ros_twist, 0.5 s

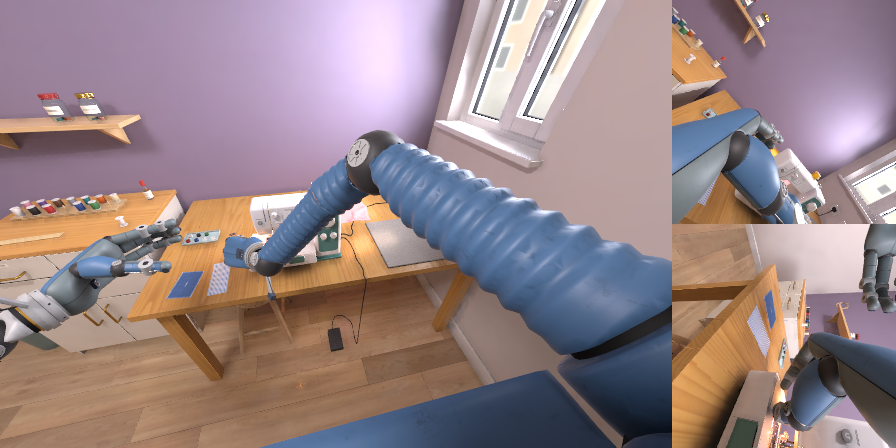R 819 177 853, 80 -17 -57, 25 97 5, 14, tips 26 46 198, 28 103 200, 11 70 120, -19 65 107. L 631 341 1088, 25 -97 -3, -97 -25 3, 154, tips 26 17 196, 37 -167 198, 7 -168 200, -22 -169 194. Camera 106 -11 1493, 78 -17 -60, -20 -98 1

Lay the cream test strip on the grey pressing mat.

right_twist: {linear: {x: 0.000, y: -0.002, z: -0.007}, angular: {x: 0.00, y: 0.01, z: -0.01}}
right_gripper: {position: 0.015}
right_thumb: {thumb_x: 0.004, thumb_y: -0.001, thumb_z: -0.001}
right_index: {index_x: 0.000, index_y: 0.000, index_z: 0.000}
right_middle: {middle_x: 0.000, middle_y: 0.000, middle_z: 0.000}
right_ring: {ring_x: 0.000, ring_y: 0.000, ring_z: 0.000}
left_twist: {linear: {x: 0.000, y: 0.000, z: 0.000}, angular: {x: 0.00, y: 0.00, z: 0.00}}
left_gripper: {position: 0.154}
left_thumb: {thumb_x: 0.000, thumb_y: 0.000, thumb_z: 0.000}
left_index: {index_x: 0.000, index_y: 0.000, index_z: 0.000}
left_middle: {middle_x: 0.000, middle_y: 0.000, middle_z: 0.000}
left_ring: {ring_x: 0.000, ring_y: 0.000, ring_z: 0.000}
